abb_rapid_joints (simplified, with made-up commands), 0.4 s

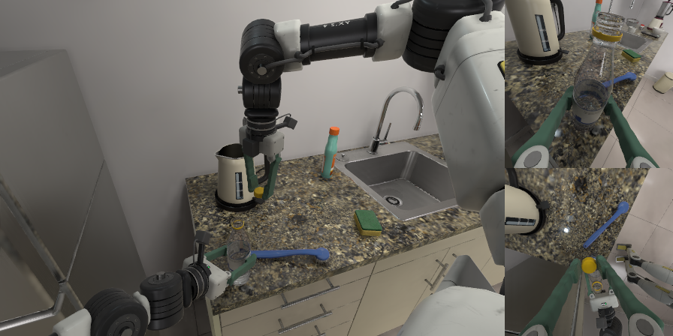R joints 149 45 -128 99 -77 24 -140, 541 -405 250, 0 -1 -100, -99 -15 0, 30. L joints 85 -4 -97 76 -10 -12 -111, 521 -320 85, 23 -88 -42, -97 -26 0, 53. Torso joints 518. Camera 155 -58 633, 65 -54 -52, -64 -77 0
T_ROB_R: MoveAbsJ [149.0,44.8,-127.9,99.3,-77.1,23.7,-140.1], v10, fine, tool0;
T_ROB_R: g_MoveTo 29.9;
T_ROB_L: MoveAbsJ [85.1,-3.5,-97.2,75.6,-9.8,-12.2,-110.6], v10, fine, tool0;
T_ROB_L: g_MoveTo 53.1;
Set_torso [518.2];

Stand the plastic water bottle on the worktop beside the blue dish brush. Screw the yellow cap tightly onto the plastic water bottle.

T_ROB_R: MoveAbsJ [148.8,41.3,-124.3,105.2,-75.4,24.5,-146.7], v200, fine, tool0;
T_ROB_R: g_MoveTo 0.0;
T_ROB_L: MoveAbsJ [85.1,-3.6,-97.2,75.4,-9.9,-12.1,-110.6], v10, fine, tool0;
T_ROB_L: g_MoveTo 51.0;
